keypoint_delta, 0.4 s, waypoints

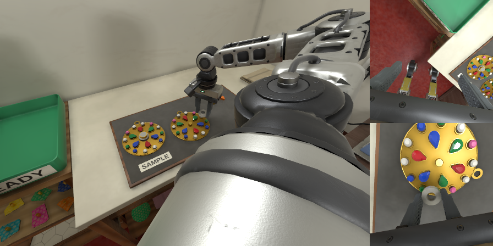R 73 408 474, 0 100 0, -86 0 51, 35. L -359 163 141, 0 100 0, 50 0 87, 110. Base. Head -60 45. Camera 1251, 0 71 71, 100 0 0

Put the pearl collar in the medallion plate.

R450513471470500516531500479 B500500500 E500500
